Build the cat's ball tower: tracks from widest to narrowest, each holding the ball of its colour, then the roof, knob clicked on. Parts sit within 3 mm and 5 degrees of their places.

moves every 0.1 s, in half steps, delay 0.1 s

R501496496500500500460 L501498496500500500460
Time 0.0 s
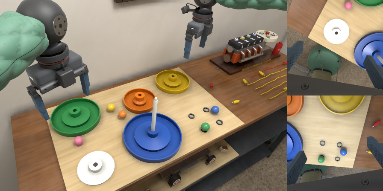C542 R557605439500600500565500576110e675540392 L457594348500600500565500576110e423555227

R507502492500496500460 L499506504502502501460
R514514486500490500460 L494516515507504505460
R529534475500480500470 L488536532513508511478
R544552463500470500500 L481556550520512516500
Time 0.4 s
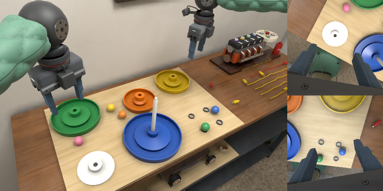C542 R559607437500600500561500579056e677541392 L456597351498600503567499574062e423556227

R553562458500464500500 L476570562523514517500e495538530
R553564456500462500500 L472574567524516520500
R553564456500462500500 L472572567526516521500
R556566455500462500500 L472576567526516521500
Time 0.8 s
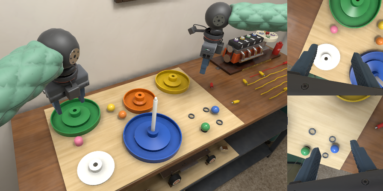C542 R570621429500600500539500592054e690556393 L451612364486597519575498567062e422562231

R553564456500464500500 L476570563524516520500e497546531
R547554462500468500500 L480560557521514517500e499540530
R543550467501472498500 L483554551520512514500e500538528
R537548469501478498500 L482550542518510513500e499542525
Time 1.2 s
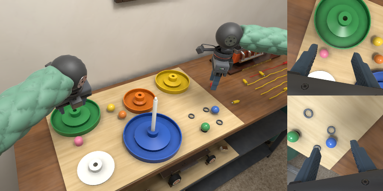C542 R581635420499600500511500599054e704591393 L446628379476589538582498557062e421572237

R529544475501486498500e506650502 L484540537517510513500e500536523
R526542478498490499500e503620493 L487536534515508512500
R528540477499490497500e506586485 L485536535513508511500
R522538481e510548485 L482550542512508509500
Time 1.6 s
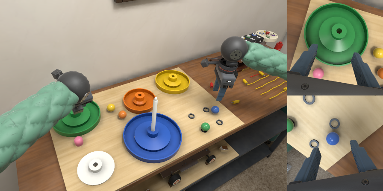C542 R586644416499600500503500600054e705619392 L443636386471583548585499552062e420576239

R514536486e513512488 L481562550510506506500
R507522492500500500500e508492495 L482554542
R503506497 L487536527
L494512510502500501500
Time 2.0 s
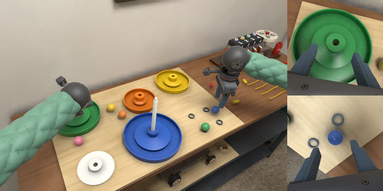C542 R588651415500600500501500600054e707628389 L439647396470579553587500549062e421584245

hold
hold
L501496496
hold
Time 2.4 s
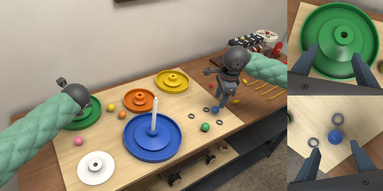C542 R588651414500600500501500600054e707629388 L439649397470579554587500549062e422586246

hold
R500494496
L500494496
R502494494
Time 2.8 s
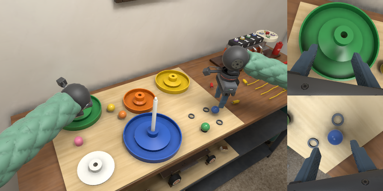C542 R588650414500600500501500600054e707628389 L439649397470579553587500549062e422586246

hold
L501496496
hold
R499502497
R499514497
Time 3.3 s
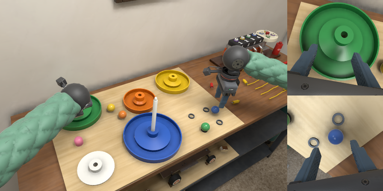C542 R588650414500600500501500600054e707629388 L439648396470579553587500549062e421586246

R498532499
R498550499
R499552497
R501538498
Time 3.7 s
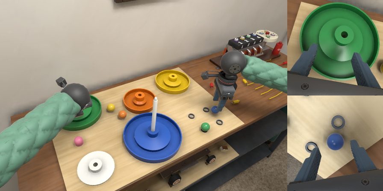C542 R588659415500600500501500600054e708632387 L439648396470579553587500549062e422586246

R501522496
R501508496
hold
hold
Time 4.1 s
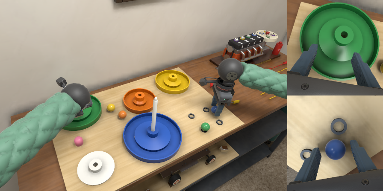C542 R588663415500600500501500600054e708634386 L439648396470579553587500549062e421586246

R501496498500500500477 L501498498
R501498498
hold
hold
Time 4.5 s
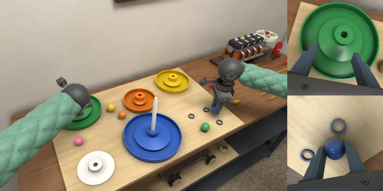C542 R588663415500600500501500600035e708633387 L439649396470579553587500549062e422586246

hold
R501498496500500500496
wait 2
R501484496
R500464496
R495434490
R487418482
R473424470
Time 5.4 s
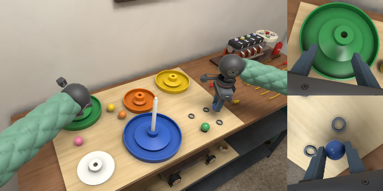C542 R587655414500600500501500600035e707626389 L439649396470579553587500549062e422586246

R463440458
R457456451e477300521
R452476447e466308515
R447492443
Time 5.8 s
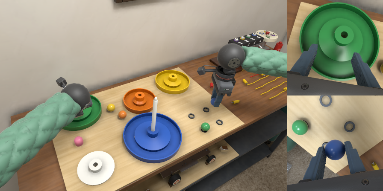C542 R580644407501600500501500600035e705601393 L439649396470579553587500549062e421586246

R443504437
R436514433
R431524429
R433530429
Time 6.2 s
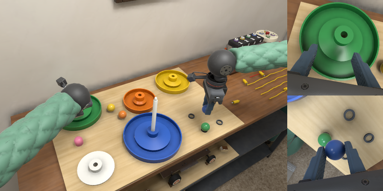C542 R566646393501600500501500600035e687562397 L439649396470579553587500549062e422586246

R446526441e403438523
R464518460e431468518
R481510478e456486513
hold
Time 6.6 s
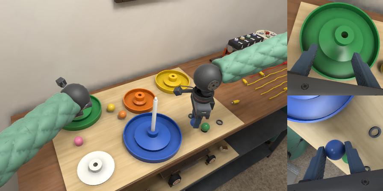C542 R556651383501600500501500600035e674553399 L439649396470579553587500549062e422586246

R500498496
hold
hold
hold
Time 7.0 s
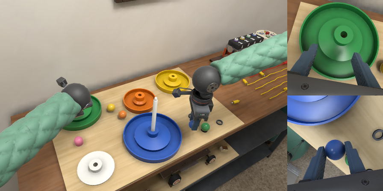C542 R555651382500600500501500600035e673553400 L439648396470579553587500549062e422586246

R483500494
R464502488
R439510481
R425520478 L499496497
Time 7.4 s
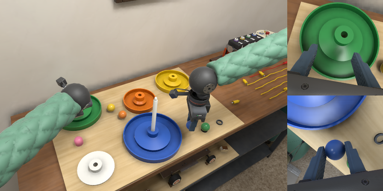C542 R550652381500600500501500600035e662547401 L439648396470579553587500549062e422586246

R441532481 L503490503
R466540489 L506486513
R489536496 L507486526
R499524497501500503510 L504492534
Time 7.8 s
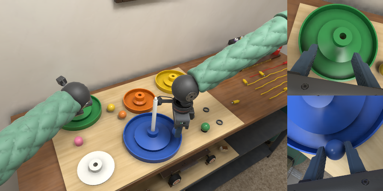C542 R539660378500600500501500600035e647544404 L439647399470579554587500549062e423585249

R501510496502500501509 L500502528
L494510515
hold
L498500499
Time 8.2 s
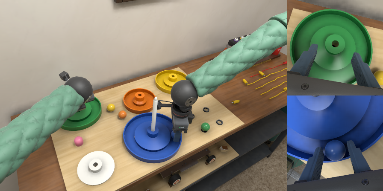C542 R539663378500600500501500600044e646544404 L439649404470579553587500549062e424587253

hold
hold
hold
hold
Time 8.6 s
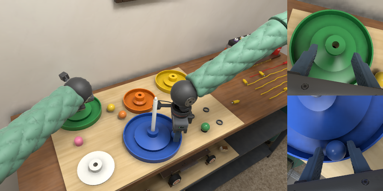C542 R539663378500600500501500600044e646544404 L439649404470579553587500549062e425587253

hold
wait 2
L497504503
L494516510
R501498498 L488532519e513528533
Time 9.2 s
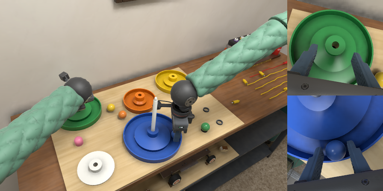C542 R539663378500600500501500600044e646544404 L439649405470579554587500549062e425587253

L484540524e515530534
L485532522
L492520514
L496506505
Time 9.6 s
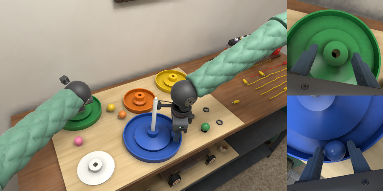C542 R539663378500600500501500600044e646544404 L436657410470579553587500549062e427592258

hold
hold
L501496498500500500470
L501498498
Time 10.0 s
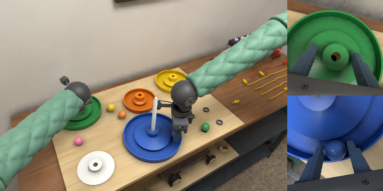C542 R539663378500600500501500600044e646544404 L435658411470579553587500549062e427593258

hold
hold
hold
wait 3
R501480498 L501478498
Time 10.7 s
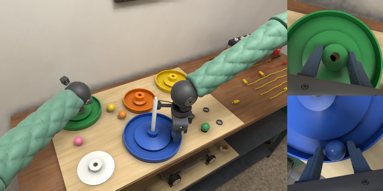C542 R539663378500600500501500600044e646544404 L435658411470579553587500549043e427593258

R500460500500500500519 L501454496
R501440509500502504500 L509418493e507466505
R506432524502506511500 L521396489e507456503
R511442556504510519500e582538497 L538386485e508452501
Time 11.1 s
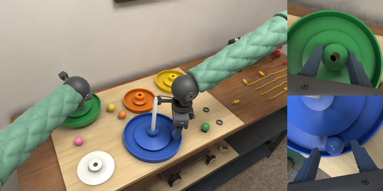C542 R539654380498600501502499600063e655543402 L436647410470579553587500549043e427585257

R516460587504512523500 L551394479e510452502
R517478605504512523500 L561402476e511452500
R517486607506512524500 L568410473e511456500
R517492607508512524500 L577418467e512460502
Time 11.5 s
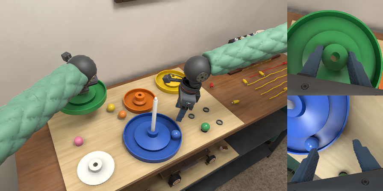C542 R543647399482598504511498599063e676558401 L448626406470579553587500549043e429573255

R517492605505514526500 L583422463e514460503
R519490608505514526500 L590428462e517458506
R519492608507514526500 L593434463e519462512
R519490608507514526500 L595438464e521460512
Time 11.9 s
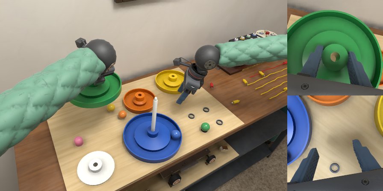C542 R546646422464593510521498598063e691576399 L465611399470579553587500549043e431562253

R519492606506512524500 L596442462
R517492605506512524500 L597446460
R515494606506514524500 L599454459e526468521
R511498605505512521500 L602466458e529468524
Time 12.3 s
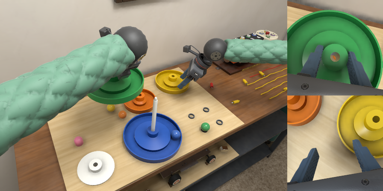C542 R549645442451586516529499596063e697587397 L483601393470579553587500549043e434556254

R508504597504508517500 L605478457e530474529
R499512570505504510500 L605498457e529484535
R491516539503502503500 L599516459e530492539
R492510514 L574524470e522502536
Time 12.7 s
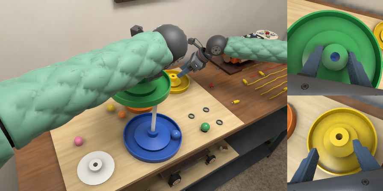C542 R551647463442579521535500594063e696588398 L508598383470579553587500549043e441548259

L544522480
R500496496 L520514488
hold
hold
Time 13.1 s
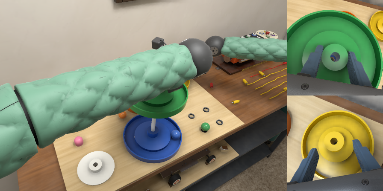C542 R550649465442579522535500594063e695586398 L516602380470579553587500549043e443548262

hold
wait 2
R502496494 L501496496502500501500
hold
hold
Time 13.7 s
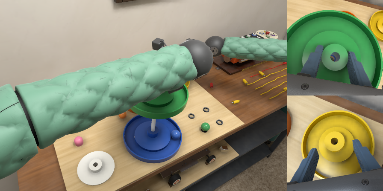C542 R550649465442579522535500594063e695587398 L516602380470579554587500549043e443548262

R501494496
hold
L499498497
L499508497
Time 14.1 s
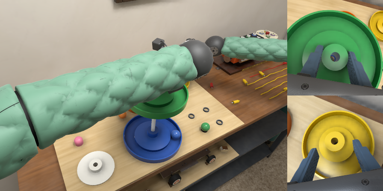C542 R550648465442579522535500594063e695587398 L516602380470579554587500549043e443548262

L499520497
L501530498
L501536496
L501538496e500524517
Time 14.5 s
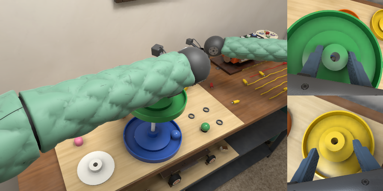C542 R550648465442579522535500594063e695587398 L516608380470579554587500549043e442550263

L500536496e501520515
L500536496
L500536496
L500542496
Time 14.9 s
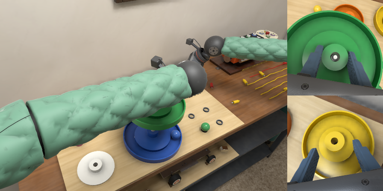C542 R550648465442579522535500594063e695586398 L516618380470579554587500549043e441555265

L499552497
L499570497e503542527
L500588496e500550528
L500590496e500554528
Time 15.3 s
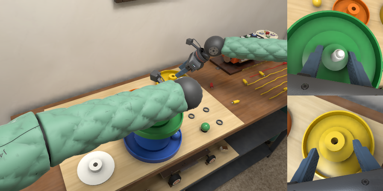C542 R550648465442579522535500594063e695586398 L516633380470579554587500549043e440563268

L500580496e499556525
L501556496e501540520
L501534496500500500514
L501510496
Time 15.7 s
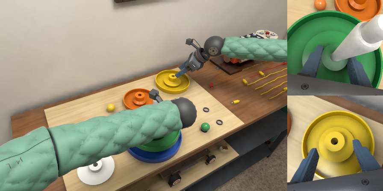C542 R550648465442579522535500594063e695587398 L516646380470579554587500549049e440570271

hold
hold
hold
hold
L505482487
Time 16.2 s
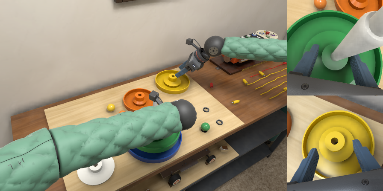C542 R550648465442579522535500594063e695587398 L516647380470579554587500549057e440571271

L516464476498500499497
L539446466488496493500
L563442464478494485500e527474523
L590458483471492480500e546488552
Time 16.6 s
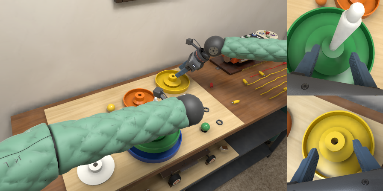C542 R550648465442579522535500594063e695587398 L523638374473584547586499551054e442565271

L607484507468490477500e562512579
L610504525468490477500
L606514532467490479500
L604522536467490479500
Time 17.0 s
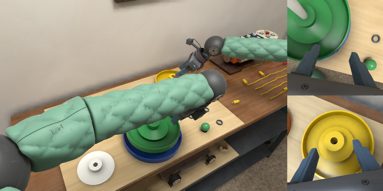C542 R550649465442579522535500594063e695586398 L543637378483595527582498557054e451567283

L602524537470490478500e579560584
L599532538472492478500e581564578
L591540537477492482500
L563542526486496491500
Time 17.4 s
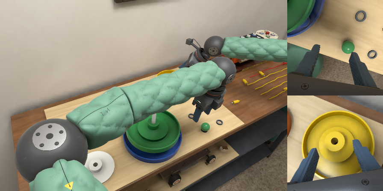C542 R550648465442579522535500594063e695587398 L564644386497600504578500562054e467578301

L532536512
L510520502
hold
hold
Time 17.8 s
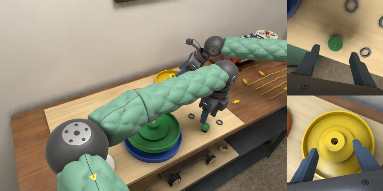C542 R550648465442579522535500594063e695586398 L571650389500600500577500563054e475585307

hold
L503508499
L503524497
L501544496
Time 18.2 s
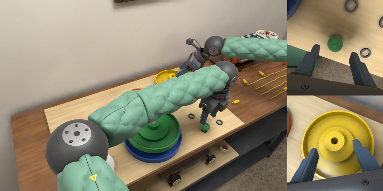C542 R550648465442579522535500594063e695587398 L571653389500600500578500563054e475586307

L501554496e509532510
L501548496
L501530498
L501514498
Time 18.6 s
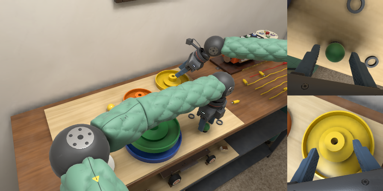C542 R550648465442579522535500594063e695586398 L571663389500600500578500563054e475591308

hold
hold
L500498496500500500477
hold
hold
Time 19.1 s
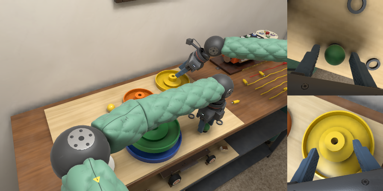C542 R550648465442579522535500594063e695586398 L571664389500600500578500563039e475591308

L501498498
hold
L501498498500500500496
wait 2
L499480497500498500500
L497462492500494500500
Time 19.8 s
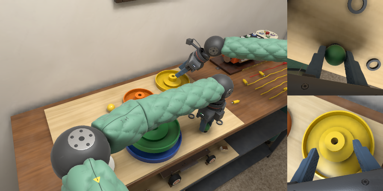C542 R550648465442579522535500594063e695586398 L571664389500600500577501563034e475591308

L480442475500486500500
L461430457502478501500
L445432442501474498500e446464458
L438442433500474500500
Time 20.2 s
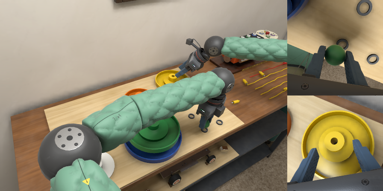C542 R550648465442579522535500594063e695586398 L566652384500600501569500572034e467583301

L435448430500474500500
L438456433498474499500
L454468448498480499500
L467478464498486499500
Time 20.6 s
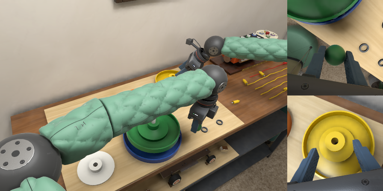C542 R550648465442579522535500594063e695586398 L552642370500600500555500584034e453577289

L486488482499494502500
hold
hold
hold
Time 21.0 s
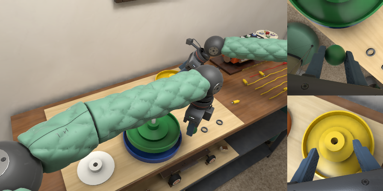C542 R550648465442579522535500594063e695586398 L550640367500600500551500586034e452576287

L499496497
hold
L499496497
L499496497
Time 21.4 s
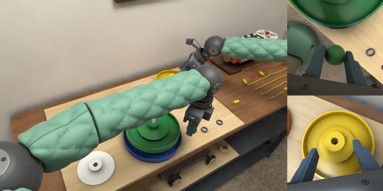C542 R550648465442579522535500594063e695586398 L549640367500600500551500586034e452576287

hold
hold
L484498498
R500498496 L464504499e485510488
R494506498 L439512502e473516477
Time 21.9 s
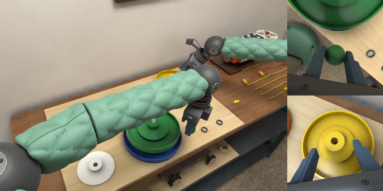C542 R550648465442579522535500594063e695586399 L546641367500600500551500586034e450577285

R487516499 L428522504e468524473
R477528504 L438536504e475532482
R470538506 L465546502e487536495
R476534506 L487536499500500500500e500526506
